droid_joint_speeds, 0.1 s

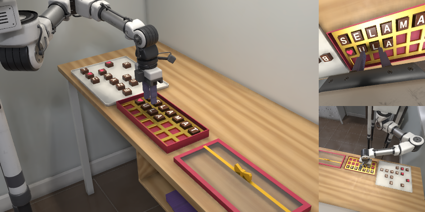R joints -52 100 97 128 -94 -77 -74, 614 -74 67, 1 -1 -100, 0 -100 1, 38. Torso joints 603. Base. Camera 62 -1114 706, 43 76 -50, 86 -51 -4

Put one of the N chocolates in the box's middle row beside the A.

[-0.65, -0.02, -0.01, 0.03, 0.03, -0.09, 0.72, 0.62, 0.001, 0.000, 0.000, 0.00]
